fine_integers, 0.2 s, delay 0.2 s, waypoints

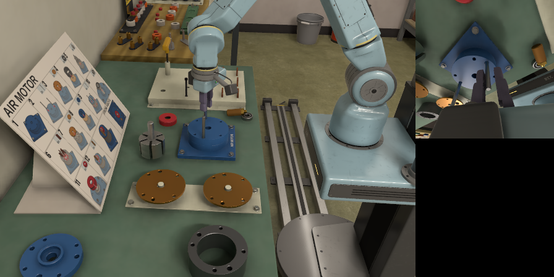R 505 75 70, 0 0 -100, -48 -88 0, 16. Base. Camera 447 932 574, 4 -81 -58, -100 -7 2
50451,7457,7048,30412,-7720,25,1562,0,0,0

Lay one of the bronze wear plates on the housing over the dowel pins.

49318,9384,12048,29969,-6359,617,2263,5,-18,1
